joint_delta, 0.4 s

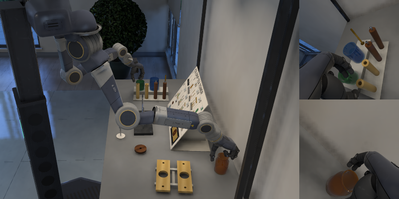R joints 51 38 -36 46 31 -43 -16, 565 -488 78, -1 0 -100, 97 -25 -1, 76, tips 15 2 124, 24 92 125, 6 92 125, -10 40 66, -21 39 60. L joints -9 10 17 90 -8 -63 8, 516 257 138, 0 0 -100, -96 -26 0, 34, tips 15 -22 124, 24 -71 125, 6 -71 125, -10 -40 66, -21 -39 60. Torso joints 672. Base. Camera -195 -1211 939, 41 76 -50, 88 -47 2

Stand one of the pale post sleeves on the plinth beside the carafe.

R487501504457515537481499t500500500i500499500m500500500r500500500l500500500 L500500500500500500500501t500500500i500500500m500500500r500500500l500500500 B500500500
